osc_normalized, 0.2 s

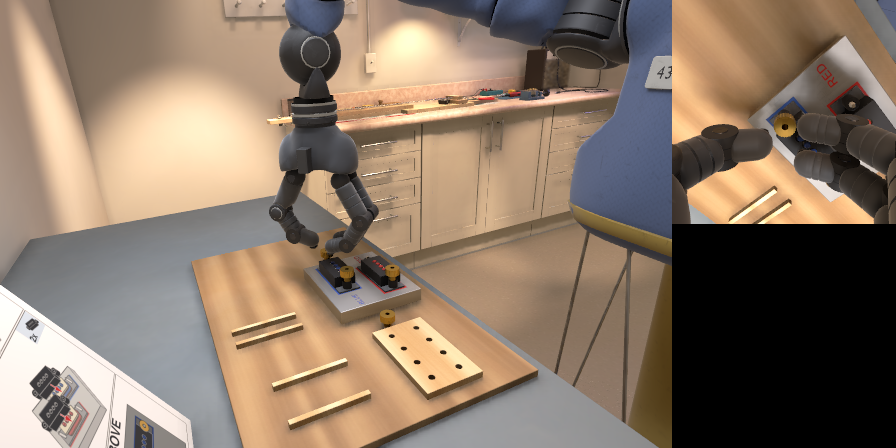R 586 -210 69, 1 0 -100, -75 66 0, 16, tips 0 -20 159, 15 19 160, -15 19 160. Camera 749 333 319, -30 -89 -36, -94 34 -6

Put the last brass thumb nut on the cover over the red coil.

[-0.002, 0.003, -0.040, 0.000, 0.000, 0.000, 0.78, 0.000, 0.000, 0.000, 0.000, 0.000, 0.000, 0.000, 0.000, 0.000]
